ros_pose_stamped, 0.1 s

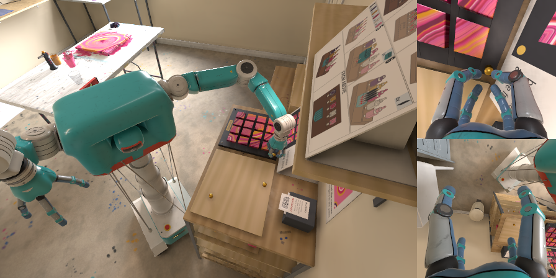R 342 -242 1268, 0 1 -100, 0 100 1, 126, tips 0 -73 123, 72 0 123, 0 72 123, -72 0 123. L 419 575 905, 0 1 -100, -13 99 1, 27, tips 0 20 123, 21 0 123, 0 -20 123, -20 0 123. Base. Camera 775 -26 1781, -55 33 -76, 56 83 -4
right_pose: {position: {x: 0.3422, y: -0.2420, z: 1.2679}, orientation: {x: 0.000, y: -1.000, z: -0.005, w: 0.002}}
right_gripper: {position: 0.1261}
right_thumb: {thumb_x: 0.0000, thumb_y: -0.0726, thumb_z: 0.1232}
right_index: {index_x: 0.0724, index_y: 0.0000, index_z: 0.1233}
right_middle: {middle_x: 0.0000, middle_y: 0.0724, middle_z: 0.1233}
right_ring: {ring_x: -0.0724, ring_y: 0.0000, ring_z: 0.1233}
left_pose: {position: {x: 0.4190, y: 0.5752, z: 0.9048}, orientation: {x: 0.063, y: -0.998, z: -0.004, w: 0.001}}
left_gripper: {position: 0.0266}
left_thumb: {thumb_x: 0.0000, thumb_y: 0.0202, thumb_z: 0.1228}
left_index: {index_x: 0.0206, index_y: 0.0000, index_z: 0.1234}
left_middle: {middle_x: 0.0000, middle_y: -0.0198, middle_z: 0.1229}
left_ring: {ring_x: -0.0198, ring_y: 0.0000, ring_z: 0.1229}
base: {forward: 0.0000, left: 0.0000, turn_left: 0.000}

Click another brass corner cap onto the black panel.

right_pose: {position: {x: 0.3424, y: -0.2420, z: 1.2678}, orientation: {x: 0.000, y: -1.000, z: -0.005, w: 0.002}}
left_pose: {position: {x: 0.4402, y: 0.5401, z: 0.9089}, orientation: {x: -0.015, y: -1.000, z: -0.003, w: 0.003}}
left_gripper: {position: 0.0270}
left_thumb: {thumb_x: 0.0000, thumb_y: 0.0203, thumb_z: 0.1228}
left_index: {index_x: 0.0207, index_y: 0.0000, index_z: 0.1233}
left_middle: {middle_x: 0.0000, middle_y: -0.0193, middle_z: 0.1226}
left_ring: {ring_x: -0.0203, ring_y: 0.0000, ring_z: 0.1231}
base: {forward: 0.0000, left: 0.0001, turn_left: 0.000}
